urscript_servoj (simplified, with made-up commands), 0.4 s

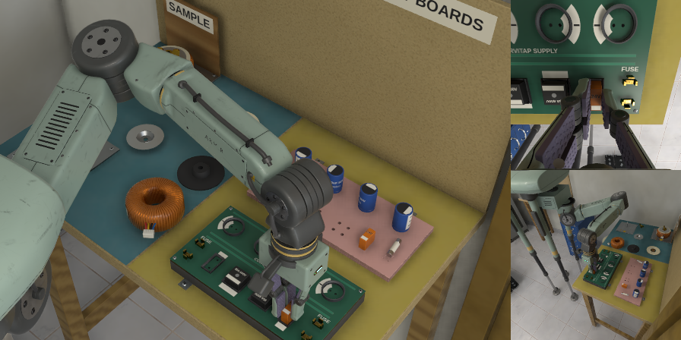R joints -14 105 84 125 -106 -86 -99, 475 -299 59, 0 0 -100, -21 -98 0, 12. Torso joints 605. Base. Camera -123 -556 1008, 62 33 -71, 47 -88 0
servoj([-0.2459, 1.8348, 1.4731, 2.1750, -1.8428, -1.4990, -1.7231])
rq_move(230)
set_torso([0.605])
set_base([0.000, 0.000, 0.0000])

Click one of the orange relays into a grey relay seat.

servoj([-0.2451, 1.8344, 1.4722, 2.1744, -1.8428, -1.5005, -1.7236])
rq_move(206)
